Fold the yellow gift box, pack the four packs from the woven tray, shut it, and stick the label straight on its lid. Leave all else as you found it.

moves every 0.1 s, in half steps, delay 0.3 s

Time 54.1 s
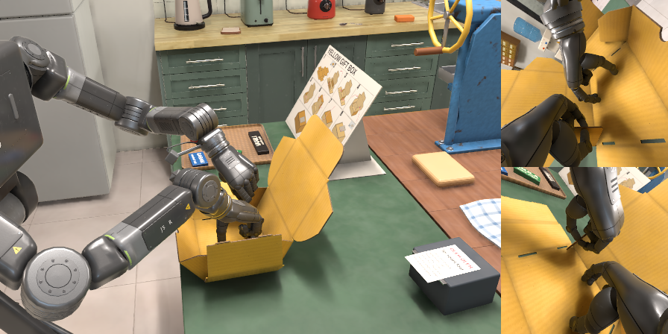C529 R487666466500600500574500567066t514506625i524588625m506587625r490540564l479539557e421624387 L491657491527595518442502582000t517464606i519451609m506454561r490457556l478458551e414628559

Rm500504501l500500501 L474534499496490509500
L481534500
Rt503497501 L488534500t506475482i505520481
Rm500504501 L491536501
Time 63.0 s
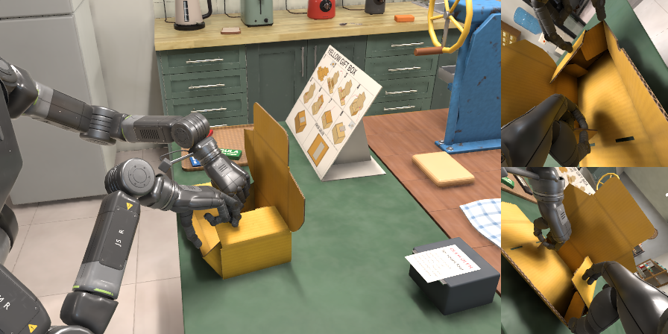C529 R477645448529596499581475553071t515504624i523591625m506589626r490540566l478539560e426643368 L485663493524595518437501578000t514464607i520451609m507455559r490456556l478458551e394627543

R496506500498504504500 L502506499498504501500 B502492511
R496508500 L502506499498504501500 B502493509
R496508500499502503500i502497500 L500506500499504503500 B501494507
R496508500 L500506500 B501495506
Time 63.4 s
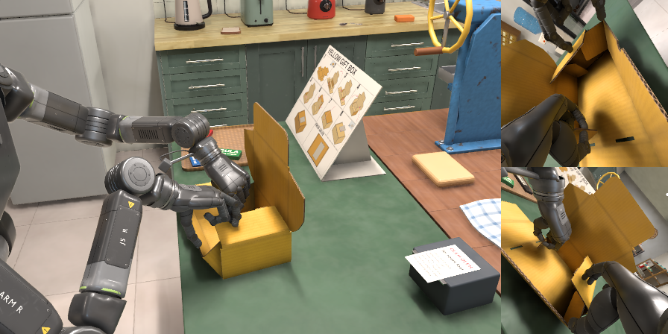C529 R477645448529596498581476553070t515504624i524590626m506589626r490540566l478539560e430643369 L486663493524595518437501577000t514464607i520451609m507455559r490456555l478458551e392627539

L500506500 B501496504
R498508501497500502500 L500506500498502501500 B500498502
hold
Ri501497500
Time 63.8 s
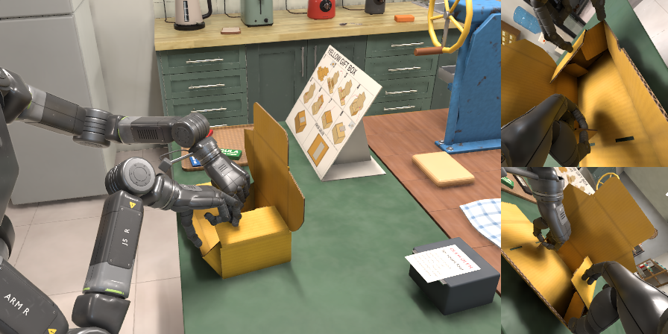C529 R477645448530596499581475553070t515504624i524590625m506589626r490540566l478539560e432644368 L485663493523596518436501577000t514464607i520451609m507455559r490456555l478458551e392626537

hold
hold
R499500498500500500500t500498500i501498500m500502499 L502498499499500503500
R496500498t500493501i501505501m500507500 L503496501497500507500
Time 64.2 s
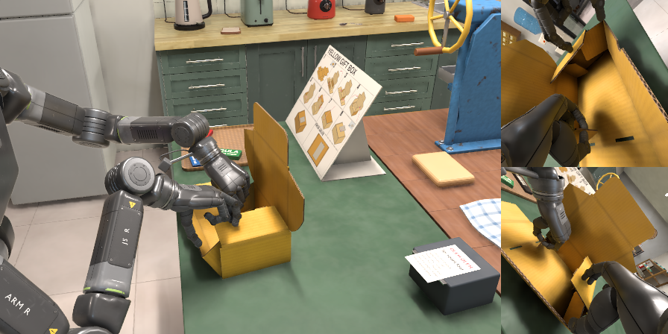C529 R477645449530595498581475553070t515504624i524590625m506589626r490540566l478539560e433644368 L485663493524595518437501578000t514464607i520451609m507455559r490456556l478458551e391626537

R495502496499500503500t500488500i501512501m500513500 L504494500495500508500
R494502494t500488499i500515499m500513500 L503496501496500509500
R494502494500500500500i500510498 L502496499498500508500
R494504494502500496500i499506497 L502496499498500508500
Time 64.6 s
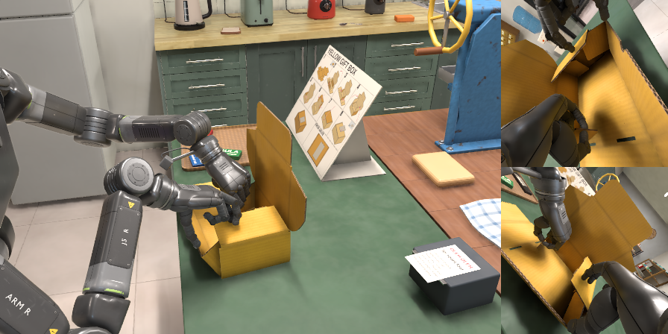C529 R476645449530595499581475552079t515500625i525592626m506594626r490540566l478539560e432644368 L486662494521596517437501578000t514464607i520451608m506455560r490456556l478458551e392626537

R495506491505498492500
R495506491506496490500i500504498
R495508491507498489500 L499500498
R494510494507498489500
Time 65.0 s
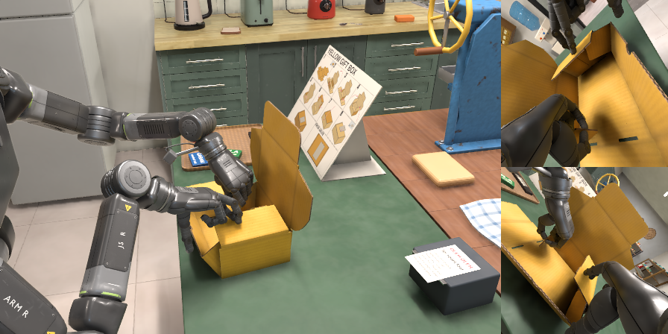C529 R475646448531595500581473552096t515490624i524604625m506604625r490540566l478539560e431645367 L486662494516598515437498577000t514464607i520451608m506455560r490457556l478458551e395625536

R495510496507498489500
R495508496507496489500
R498506497i501502499
Ri501501499
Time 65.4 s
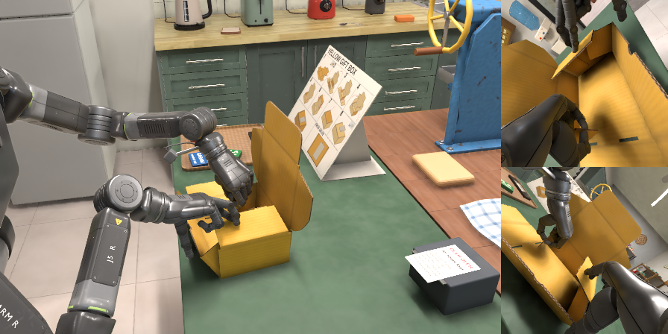C529 R475648447539592505577464552096t515490623i524606624m506604625r490540566l478539560e428646361 L486661494516598515437498577000t514464607i520451608m506454560r490457556l478458551e395624536

R499500498500500500500
R499500498i501500500
hold
L499504498501500495500
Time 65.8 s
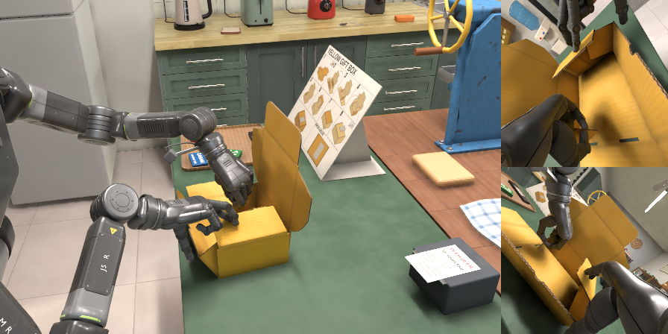C529 R474649447543590508575459552096t515490623i524606624m506604625r490540566l478539560e425647358 L486661494516598515437498578000t514464607i520451608m506454560r490457556l478458551e395624536

Ri500499500 L496506498505500488500
L495510499505500485500
R500500500 L495510499503500486500
R505500501500498500500i500499500 L495512499502500492500
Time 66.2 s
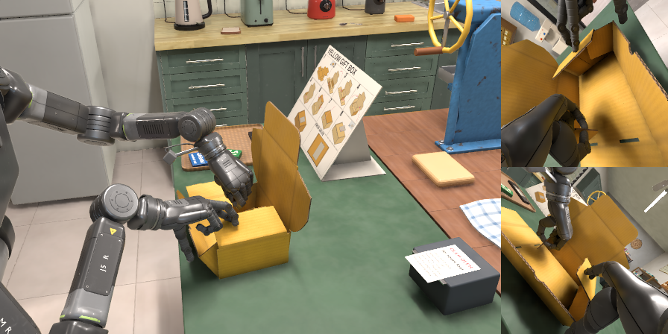C529 R474649446543590508575459552096t515490623i524606624m506604625r490540566l478539560e425647358 L486662493518597516437499578000t514464607i520451608m506454560r490457556l478458551e394625536

R508500502501496502500 L497514499
R511500503 L500518500
R514502503500496500500t500506501i501499500m500497500 L500520500
R514502503499496498500t500512501i500494500m500492500 L500520500
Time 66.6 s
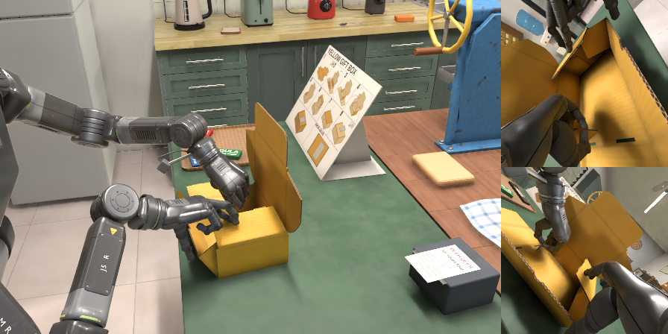C529 R475648447543590509574459553096t515490623i523603625m506604625r490540566l478539560e425647358 L485663493526595518437503578000t514464607i520451608m507454560r490457556l478458551e390627537

R514504503501496497500t500513501i500491500m500488500
R512504505502496499500t500500501m500488500
R511504503502494499500i501490500m500495500 L498520501
R511502503501494497500i501495500m500497500
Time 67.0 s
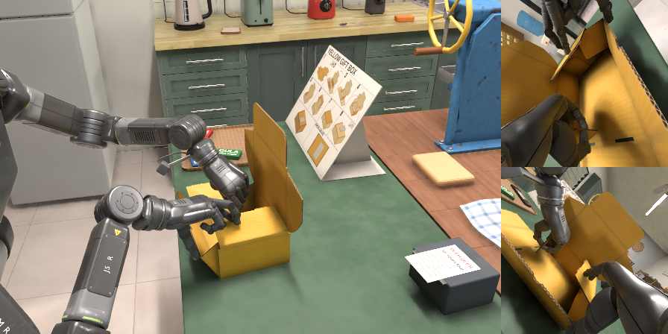C529 R476648447544589511573458554090t515495624i523601626m506599625r490540566l478539560e426646357 L486663493527594518437503578000t514464607i520451608m507454560r490457555l478458551e390627537

R511504503t500498499i501495500
R511504503498496501500t500509502i500496501m500495500
R511506503498494501500t500529503i499487501m500487498r500500498l501500498
R511506503498494501500t501548500i499478500m500480496r500500497
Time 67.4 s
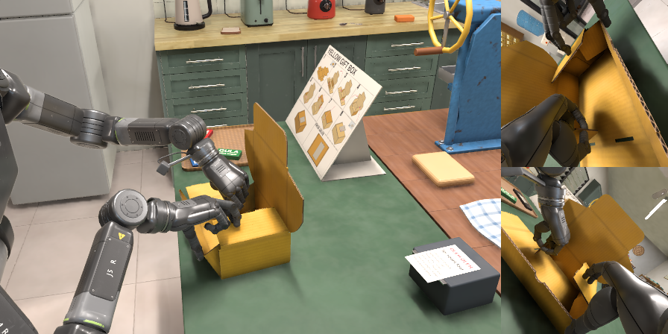C529 R478649448545588514570455556085t516492624i523594625m506591625r490540566l478539560e427645355 L486663493527594519437503577000t514464607i520451608m507454560r490457555l478458551e390627537

R509506504499494503500t502550497i499475499m500480496l501500497
R506506506499496503500t503546493i500475498m500482496r500500497
Rt504543491i500477497m500485497r500500497l501500498
Rt504538490i500478497l500500498
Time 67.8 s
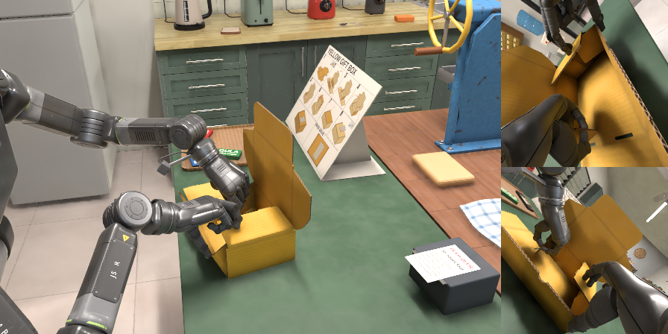C529 R480649448545588515568455558064t514505627i522589626m506580623r490540564l479539558e428644354 L486663494527594519437503577000t514465607i520451608m507454560r490457556l478458551e390627537

Rt503528492i500482497m500492499r500500497l500500498
R504510507t502519496i501486499m500496501l500500498
Rt501509498i501491500m500500502r500501497l500501498
Rt501503499i501495500m501504502l500501498
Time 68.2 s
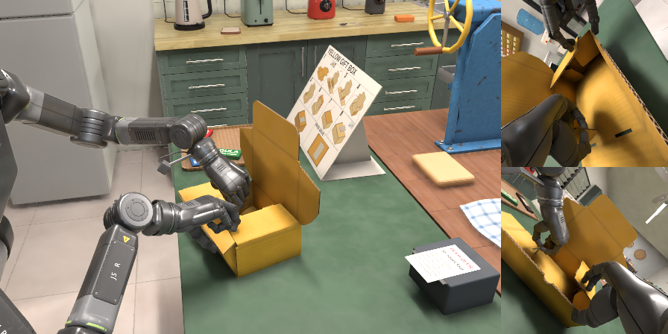C529 R480648448546587516567454558046t514516626i522583625m506572622r491540561l479539555e428644353 L486663494527594519436503577000t514465607i519451608m507454560r490457556l478458551e390627537

R503510505498498504500t501502499i501497500m501505502
R505508504500496500500t501498500i502501500m501510503r499499502l501499501 L496526493
R507506500505494497500t500492499i502508500m500515502r499499504l500499504 L496530493
R508504498506494494500t500489499i502511500m500516501r500500508l500499507 L497534495
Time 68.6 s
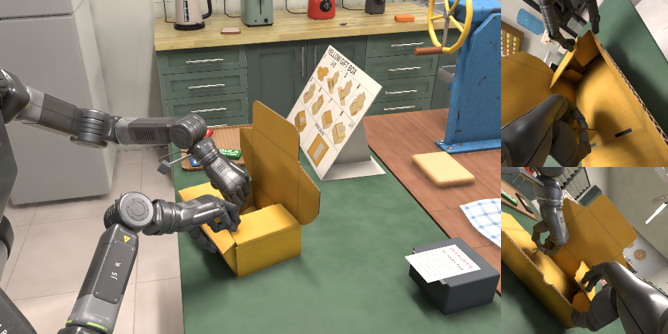C529 R480648448546587517567454558048t515514625i522581625m506572623r491541557l479540553e428644353 L486663494527594519436503577000t514465607i519451608m507454560r490457556l478458551e390627537

R510500497508496493500i501510500r500500506 L497536495
R511496496507496491500i501507500r500501503 L496538498
R511496496507496491500t500498500i501503500r500500502
Ri500499500r500500501
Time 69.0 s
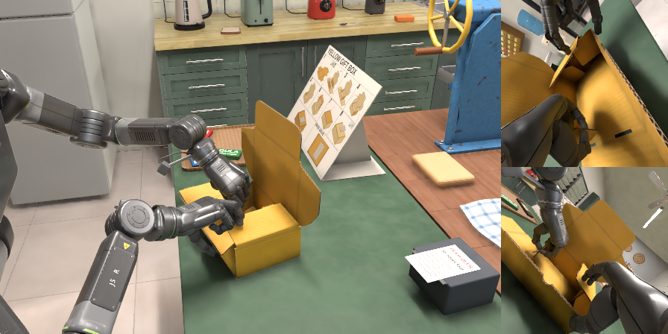C529 R481648448548585522563449559070t515504624i523590625m506589625r490540563l479539558e427644350 L486663494528594519436503577000t514465607i520451608m507454560r490457556l478458551e390627537

R505500501502498499500
hold
hold
R504500500
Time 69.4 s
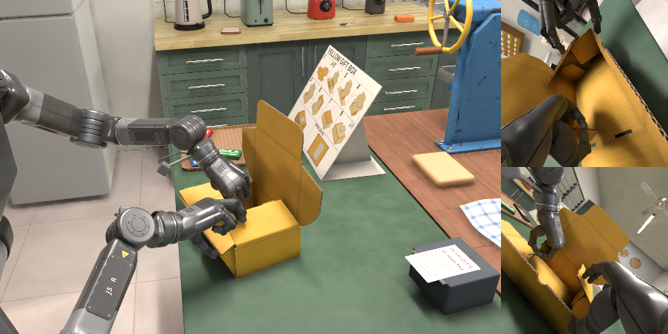C529 R482648448552581526559444558077t515500624i524594625m506592625r490540566l479539560e425644347 L486663494528594519436503577000t514465607i520451608m507454560r490457556l478458551e390627537

Rt500502500
R506500499t500502501
R509500495502500499500
R511500491503500498500
R512500493503498498500t499502500
R513500499502496499500
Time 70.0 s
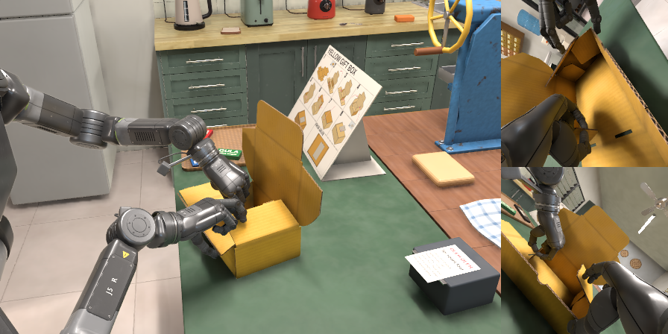C529 R482647447552581527559444558077t516501624i524593625m506592625r490540566l479539560e425644347 L486663494528594519436503577000t514465607i520451608m507454560r490457556l478458551e390627537

R516500504500496500500i500497500m500498500
R517502506498496501500t499506501i500495501m500496500r500500498l500500498
R517502506497496502500m500496500r500500497l501500497e520486498
R516502504497496502500t499505500i500497500m500497500r500500497e520486498
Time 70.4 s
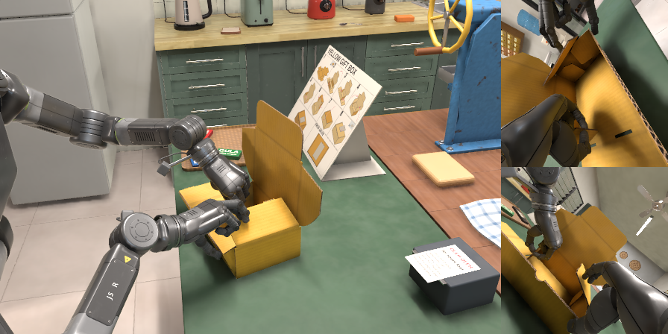C529 R484647447552580529557442558076t516502625i524593625m506592625r490540566l479539560e425643345 L486663494528594519436503577000t514465607i520451608m507454560r490457556l478458551e390627537

R515504505499496503500t499501500i500499500m500499500r500500497l501501497e515490498
R514504508499496503500t499499499
R516502507498496501500i500501500m500501500r500501498l500501499
R516502507498496501500t499499500r500501500
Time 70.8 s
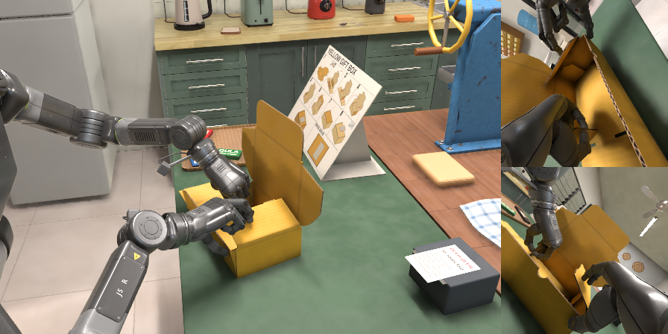C529 R487647447551581529556443560068t516505625i524588626m506588625r490540563l479539557e429641344 L486663494528594519436503577000t514465607i520451608m507454560r490457556l478458551e390627537

R511504503r500500501l500500501
Rt499500500m500501500r500500502l500499502
hold
Rr500500502
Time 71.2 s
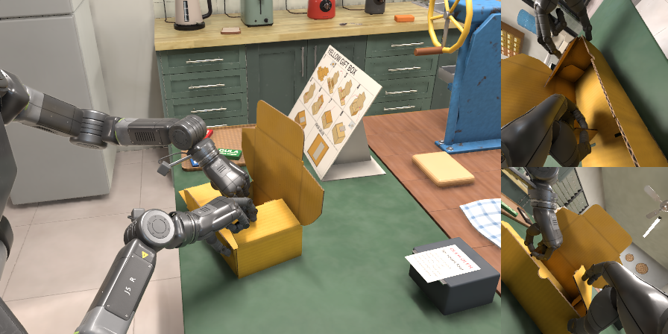C529 R489647448549582530555444562072t516502625i523589626m506588625r490541561l479540555e431639345 L486663494528594519436503577000t514465607i520451608m507454560r490457556l478458551e390627537

R507504503497500502500l500500501
R509506504492498507500
R513506506487498513500
R516508507483498515500
R515510510481498516500t499501500
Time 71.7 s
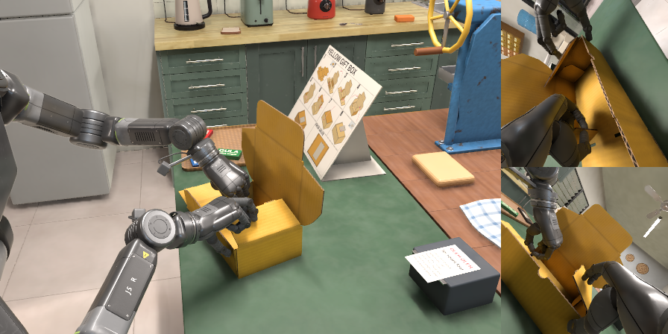C529 R489647448549582530555445563073t516501624i523590626m506589625r490541564l479539557e432639345 L486663494528594519436503577000t514465607i520451608m507454560r490457556l478458551e390627537

R513514511476502519500
R512516512472504524500
R512518512470504525500
R512520509471504526500
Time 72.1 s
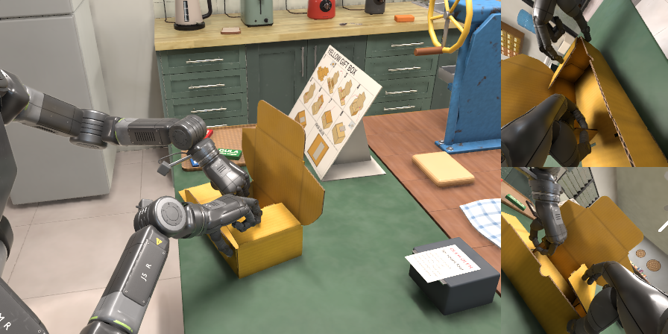C529 R491649449541589521559457569074t516501624i523590625m506589625r490541564l478539558e439634348 L486663494528594519436503577000t514465607i520451608m507454560r490457556l478458551e390627537

R512524505470502527500
R511524503473500525500
R509516499483500515500
R506510499
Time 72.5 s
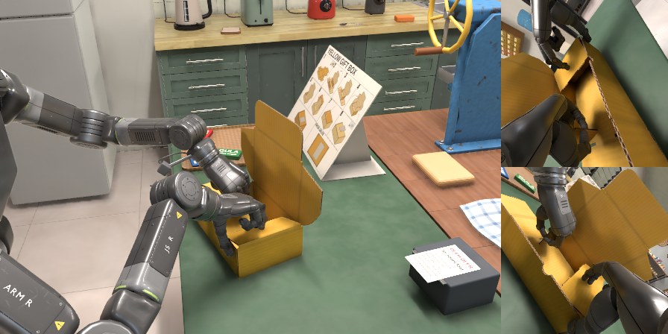C529 R492652450525597502566481573074t515500624i523589626m506590625r490541564l478539558e447630357 L486663494528594519436503577000t515465607i520451608m506454560r490457556l478458551e390627537

hold
hold
R502506492500492504500
R499508487500484504500
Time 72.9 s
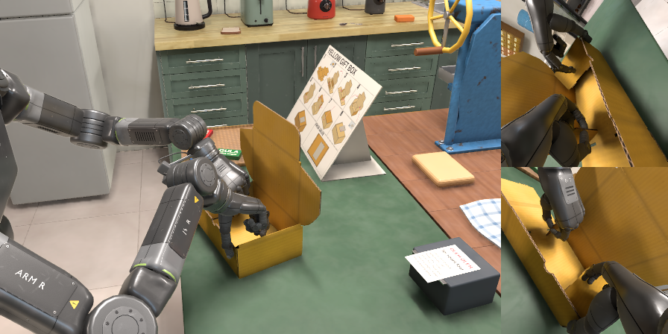C529 R492654450515598489567498574075t515500624i523589626m507590625r490541564l478539558e451626363 L486663494528594519436503577000t515465607i520451608m506454560r490457556l478458551e390627537

R497508483502478503500i500503500m500501500
R497510483502476503500
R501506483503472505500i500499500m500497500
R507504484501466506500i500501500m499498501
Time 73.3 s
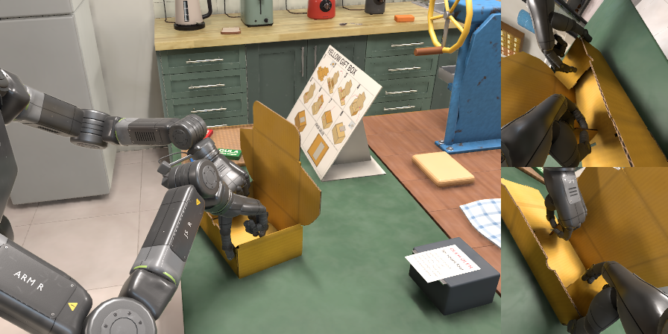C529 R492654449514599490563499578074t515501624i523589626m507592625r490541564l478539558e451626361 L486663494528594519436503577000t515465607i520451608m506454560r490457556l478458551e390627537

R513504487501462506500m499498501r500500502l500500502
R515504491501462506500t500503500i500498500m499496500
R518504492501462506500t500505500m500495500
R518502494501462506500t500505500i500496500m500499500
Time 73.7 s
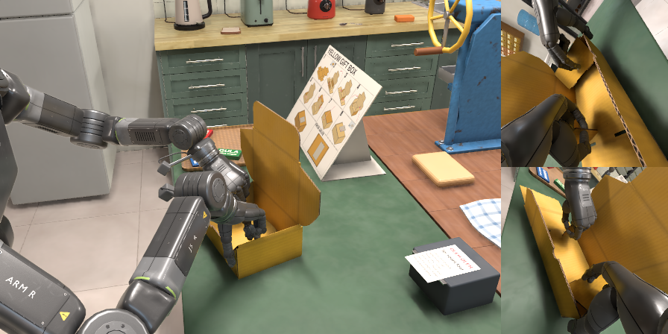C529 R491655446513599495545499589075t515501624i523590626m507593625r490541564l478539558e451624355 L486663494528594519436503577000t514465607i520451608m506454560r490457556l478458551e390627537

R519502496500462507500t500505500i500496500m500501500
R520504498500462507500t500505500i500496500m500501500 L495536499
R520504502500462507500t500505500i500496500 L497530499497502507500
R519502505500462507500t500505500i500496500 L497522499495500508500
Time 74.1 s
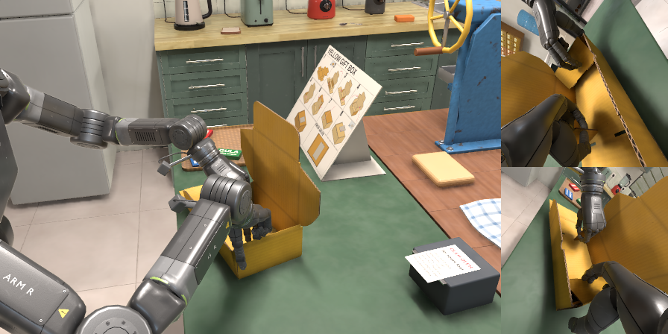C529 R493656445510600499518499598070t515506624i523588626m506592625r490541566l478539560e453620353 L486663494528594519436503577000t515465607i520451608m506454560r490457556l478458551e390627537

R519500505499462505500t500504500i500501500 L500514500495500508500
R519500505499462505500t500504500 L503506501495500508500
R518498503497462507500t500504500 L504498502495500508500
R514500503496464505500 L504492502494500506500
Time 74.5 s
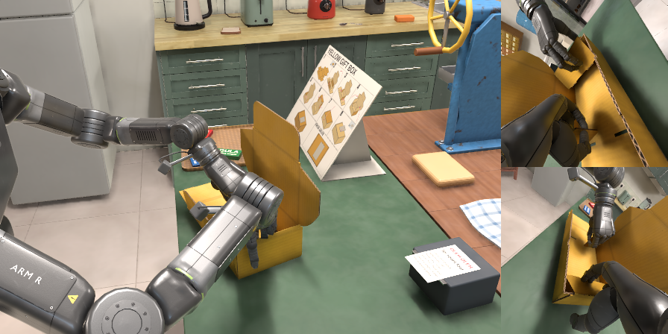C529 R496656445505600501490499599063t515511624i524585626m506593625r490541566l478539560e456617358 L486663494526595518436503577000t514465607i520451608m507454560r490457556l478458551e391627537

R507500508499478503500t500503500 L503492501
R496502509503492501500t500503500
R492502510504498500500
R492504510505500501500t500502500
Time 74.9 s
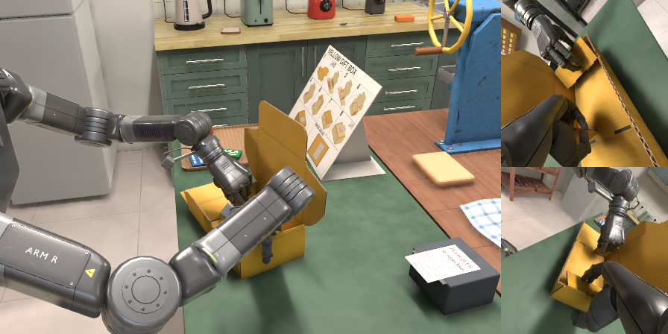C529 R500656446500600500463500593059t515516624i524587626m506593625r490541566l478539560e460612369 L487662494522596517436502577000t514465607i520451608m506454560r490457556l478458551e392626537

R493504509t499502500
R495504508504500502500t499498500
R496502505505500501500t501515497i500492500m500491500r500500499l501500499
R498502501505500501500t503533490i499483499m500482498r500500497l501500497
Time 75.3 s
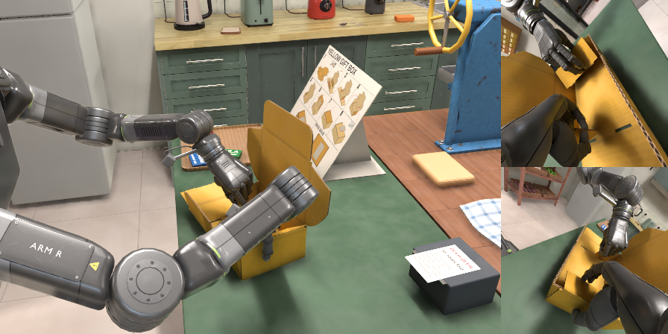C529 R499657448499600503459497591057t516518624i524587626m506593625r490541566l478539560e460613371 L487662494521596516436502577000t515465607i520452608m506454560r490457556l478458551e393626537

R499500498505500501500t505546482i498477497m499477496
R499498498507500503500t504539484i498479497r500500497l501500497
Rt504542482i498476495m499480496r499500497l500500498 L498500497
R499500498504502502500t504542481i498475494m500480495l500500498
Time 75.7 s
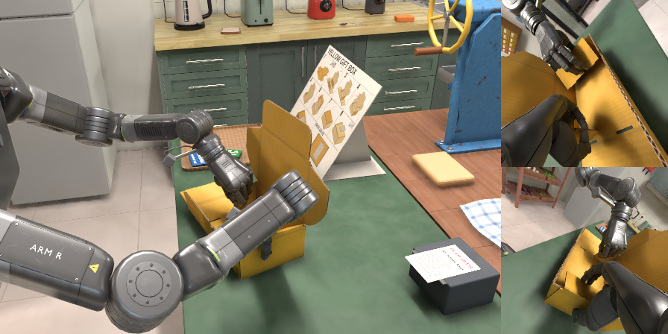C529 R499657449497600506459493591047t516522624i524583626m506586625r490541565l479539559e459614371 L487662494521596516436502577000t515465607i520451608m506454560r490457556l478458551e393626537

R499500498507502503500m500480495r500500497l500500498
Rt504542480l500501498
R499500498504500502500i499478495r500501497l500501498
R501500497504500502500
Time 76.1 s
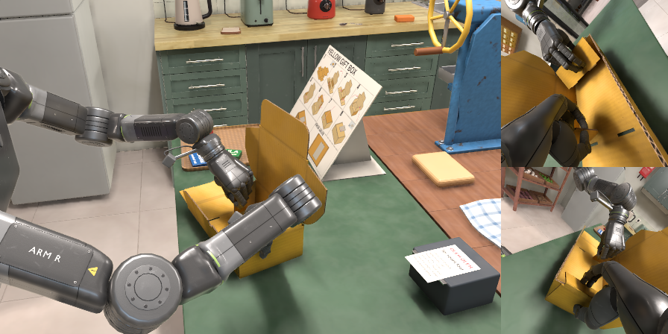C529 R499657449496599510460489591039t516526624i523578625m506581624r490541561l479540555e459615371 L487662494521596516436502576000t515465607i520451608m506454560r490457556l478458551e393626537

R499502498504500502500r500501498l500501498
R499502498505500501500
R499500498505500501500
R499502498r499501499l500501499
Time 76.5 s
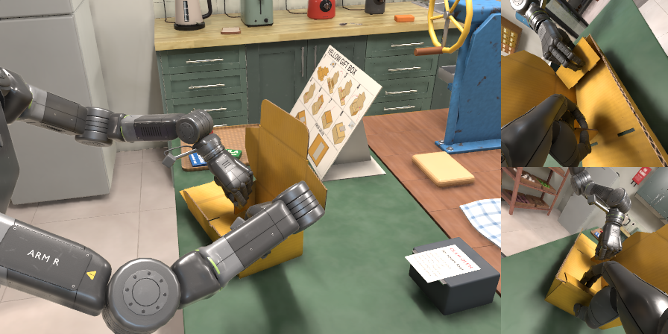C529 R499657449493599515460484590036t516528623i524577625m507580624r490541558l478541553e458616370 L487662494521596516436502576000t515465607i520451608m506454560r490457556l478458551e393626537

R500502500490500494500
R498504501477500488500
R498506501469500486500e513474511
R497508499467500487500
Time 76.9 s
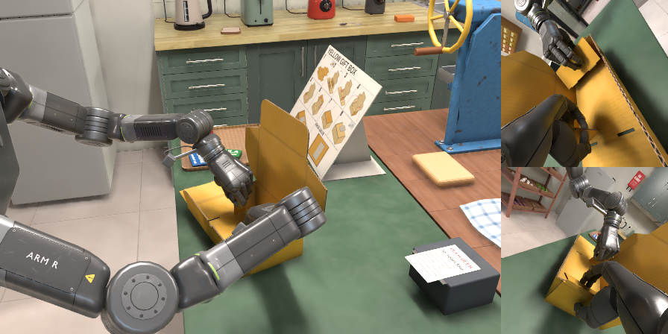C529 R500657448492598519460480590035t516529623i524577625m507580624r490542557l478542551e458616370 L487662494521596516436502576000t515465607i520451608m506454560r490457556l478458551e393626537

R499512498466502485500
R500516496463502485500
R500520493460500484500t504540481i498481496m499485497
R502526492459500482500t503536484i498484497m499488498
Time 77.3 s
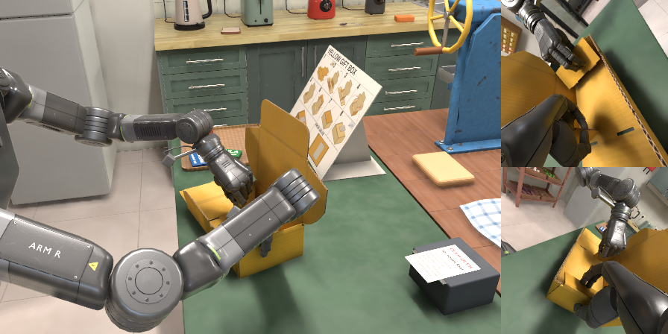C529 R500656449499600503459497591035t516528624i524576625m507579623r489543556l478542551e460612371 L487662494521596516436502576000t515465607i520451608m506454560r490457556l478458551e393626537

R501528490458502481500t503531488i498487499m499491500l501499501
R503532486458502481500t502528490i498490500m499494501r500500501
R505534485466500485500t502523493i499493501m499497502r500500502l501499502
Rt501518495i499496501m499500502r500499502
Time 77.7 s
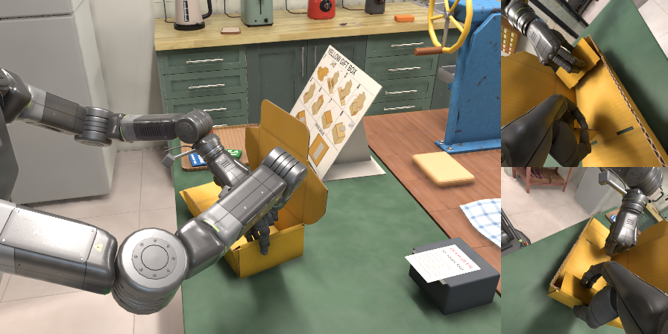C529 R499656449507599484460517590037t516525625i524575624m507577622r489543556l478542551e462608376 L487662494522596516436502576000t515465607i520451608m506454560r490457556l478458551e393626537

Rt501516496i499497502m499502503r500499502l500499502
Rt501518496m499501503r500499502l500499502
Rt502521495
Rt502522495i499495500m500500502r500500501l501500501
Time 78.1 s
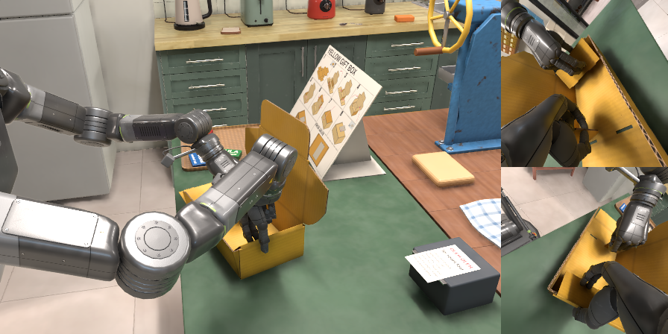C529 R499655450513595473461530587040t515521625i524575623m507577622r490542558l478541553e463605380 L486662495522596516436502577000t515465607i520451608m506454560r490457556l478458551e393626537

R503530486488502495500m500500502
R504512491495500499500t501513498i500500501m500503503r500500502l501500501 L501504497503500498500
R504494495504500502500t501496500i500510502m500510503r500499503l500500502 L500506496503500493500
R505490492514500508500t501483500i500515501m500514503r500499505l500500503 L498506497505500492500
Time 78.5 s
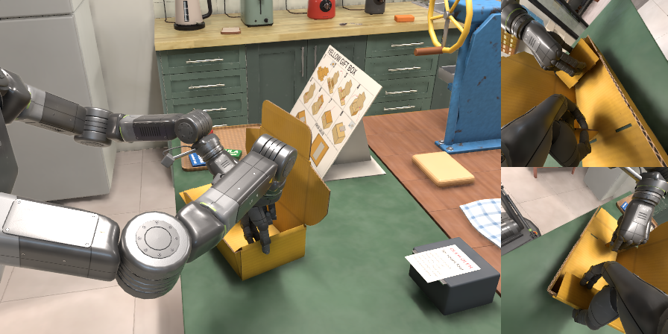C529 R499655449514595471461532587042t514519625i524575624m506577622r490541560l478540555e463605380 L486662494522596515436502577000t515465607i520451608m506454560r490457556l478458551e393626537

R503492486521500511500t500479499i500515500m500513502r500499503 L496508498505500492500
R504494479522504510500i500509499m500509500r500500502l500500502 L496512498503502493500
R501496478524508509500t500494499i500503499m500505500r500500501 L497518499
R498498480522516506500 L497524499
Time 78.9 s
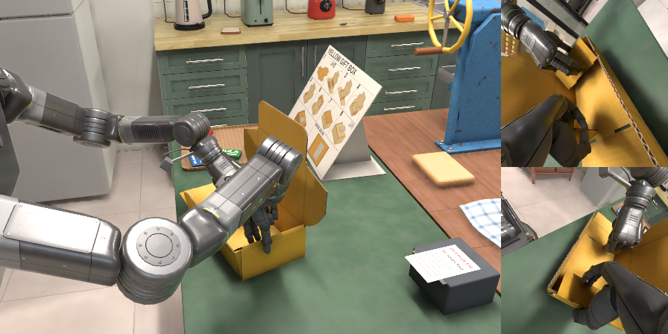C529 R500654449510597479460524588055t515515625i524585626m506586625r490540564l478540557e463606378 L487662494525595518436503577000t515465607i520451608m506454560r490457556l478458551e391626537

R494500482518526503500i500499500l501499501e486524441 L498530501
R491498485513532499500m500499500e483522436 L497530502
R487498487510536497500m500498500e480520440
R487500489507538496500m500497500
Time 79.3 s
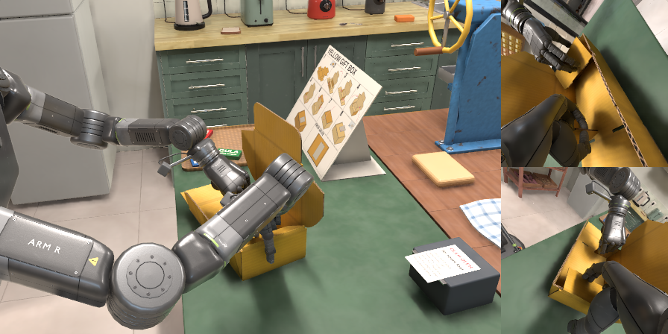C529 R500654446503600495464505593079t515501624i524593625m506596625r490540566l478540559e461611369 L487663493529594519437504577000t515465607i520452608m507454560r490457556l478458551e390627537

R485502490506538494500
R483502494505538492500m500496500
R484502496503538493500m500495500
R483504499503538493500m500494500
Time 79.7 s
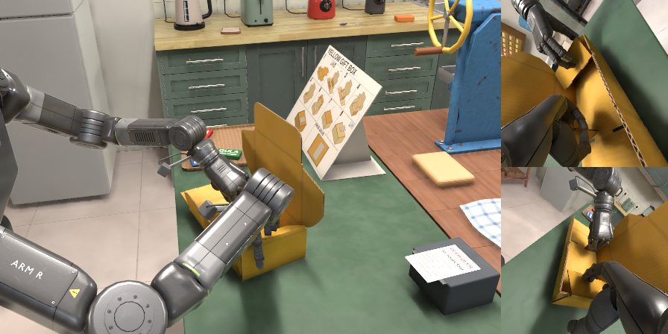C529 R497653443505600503489498599078t515501624i524592625m506596625r490540566l479539559e456615356 L487663493529594519436504577000t515465607i520452608m506454560r490457556l478458551e390627537

R483506503502538492500
R484504505502538492500m499493500
R487504505501540495500
R490502506500540496500m499493500
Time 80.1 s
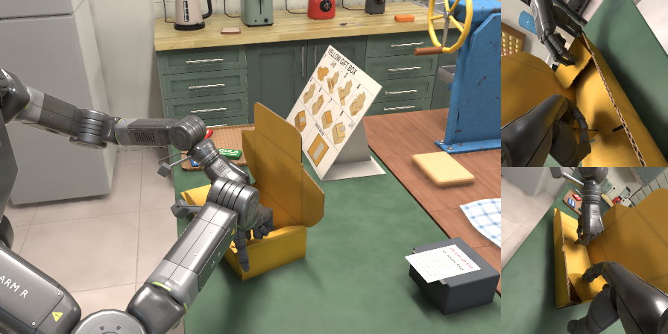C529 R493653442511599504517494598078t515501624i524592625m507596625r490540566l479539559e452619348 L487663493529594519436504577000t515465607i520452608m506454560r490457556l478458551e390627537

R492504510498540497500
R495504515496540498500m499493500
R498504515496536498500
R501502509497524499500
